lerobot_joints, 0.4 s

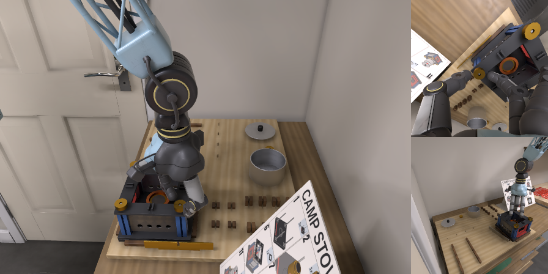R joints 11 33 10 119 -8 29 -123, 615 -17 140, -1 3 -100, -60 80 3, 35, tips 0 -30 176, 30 125 157, 0 28 178, -30 122 159. Torso joints 589. Base. Camera 646 -483 634, 5 81 -58, 100 -7 -2
{"j1.pos": 10.6, "j2.pos": 33.3, "j3.pos": 9.7, "j4.pos": 119.5, "j5.pos": -7.9, "j6.pos": 28.6, "j7.pos": -122.6, "grip.pos": 23, "thumb_x.pos": 0.0, "thumb_y.pos": -30.1, "thumb_z.pos": 175.7, "index_x.pos": 30.3, "index_y.pos": 124.5, "index_z.pos": 156.8, "middle_x.pos": 0.0, "middle_y.pos": 28.2, "middle_z.pos": 178.1, "ring_x.pos": -30.3, "ring_y.pos": 122.1, "ring_z.pos": 159.3, "t1.pos": 589.3, "forward.pos": 0.0, "left.pos": 0.0, "turn_left.pos": 0.0}

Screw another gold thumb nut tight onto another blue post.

{"j1.pos": 16.4, "j2.pos": 34.6, "j3.pos": 17.3, "j4.pos": 118.9, "j5.pos": -18.0, "j6.pos": 30.4, "j7.pos": -148.3, "grip.pos": 14, "thumb_x.pos": 0.0, "thumb_y.pos": -23.1, "thumb_z.pos": 175.7, "index_x.pos": 30.3, "index_y.pos": 124.4, "index_z.pos": 156.5, "middle_x.pos": 0.0, "middle_y.pos": 20.4, "middle_z.pos": 178.1, "ring_x.pos": -30.3, "ring_y.pos": 125.1, "ring_z.pos": 157.3, "t1.pos": 590.0, "forward.pos": -0.1, "left.pos": 0.0, "turn_left.pos": 0.0}
